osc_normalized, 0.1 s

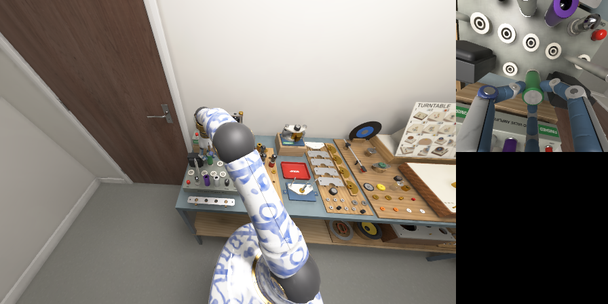R 542 282 998, 1 0 -100, 20 98 0, 27, tips 0 -20 145, 19 12 145, -19 12 145. Base. Head 3 48. Camera 17 155 1613, 67 4 -74, 5 -100 0

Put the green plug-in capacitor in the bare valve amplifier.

[0.001, 0.001, 0.025, 0.000, 0.000, 0.000, 0.82, 0.000, 0.000, 0.000, 0.000, 0.000, 0.000, 0.000, 0.000, 0.000, 0.000, 0.000, 0.000, 0.000, 0.000]
